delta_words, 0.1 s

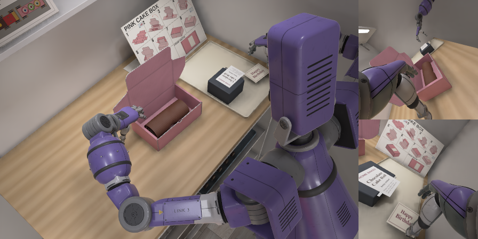R 331 1060 1119, 0 100 0, -67 0 74, 89, tips 15 -5 124, 21 99 125, 4 98 125, -13 99 122. L -190 1011 717, 0 97 24, -60 19 -78, 96, tips 15 12 123, 21 -106 124, 4 -106 125, -12 -107 121. Base. Camera 1178, -2 80 60, 100 2 0

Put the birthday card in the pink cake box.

R right 1 down 38 ccw 1 close 1t500500500m500500500r500500500 L right 0 close 1t500500500i500500500m500499499r500500500
